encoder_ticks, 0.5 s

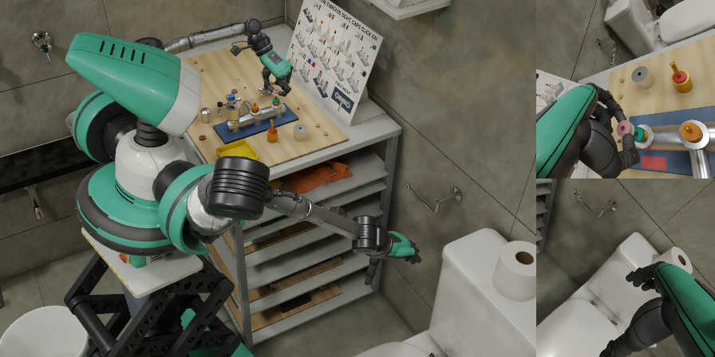R joints 25 146 -51 128 -7 12 128, 362 -468 933, 1 0 -100, 100 0 1, 96, tips 15 -12 123, 21 106 124, 4 106 125, -13 107 122, -28 104 102. L joints 104 44 -93 61 125 -74 -65, 622 236 936, 0 0 -100, -23 97 0, 7, tips 19 -31 107, 18 -62 108, 6 -45 62, -10 -42 56, -22 -42 51. Torso joints 200. Base. Camera -407 -1041 2045, 45 59 -67, 77 -63 -4
2335,3713,1466,3504,1967,2189,3509,96,15,-12,123,21,106,124,4,106,125,-13,107,122,-28,104,102,3228,2552,990,2738,3474,1212,1305,7,19,-31,107,18,-62,108,6,-45,62,-10,-42,56,-22,-42,51,200,0,0,2048

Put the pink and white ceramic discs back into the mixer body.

2337,3714,1466,3504,1968,2190,3510,96,15,-12,123,21,106,124,4,106,125,-13,107,122,-28,104,102,3240,2554,954,2742,3498,1229,1293,0,19,-41,102,20,-50,102,6,-45,62,-11,-42,56,-21,-41,51,199,0,0,2048
